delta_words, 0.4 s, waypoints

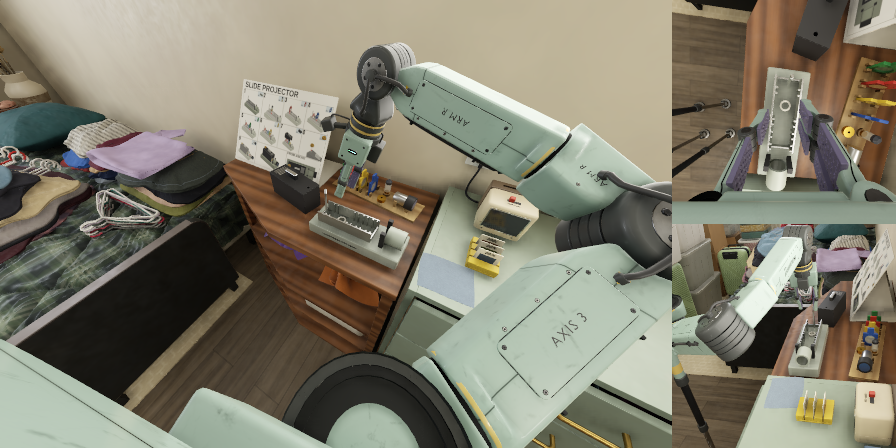R 20 324 440, -23 96 14, 41 -3 91, 38. Camera 1321, 0 72 69, 100 0 0

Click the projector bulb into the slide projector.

R right 60 down 22 away 66 tipaway 5 cw 29 tipleft 4 close 4
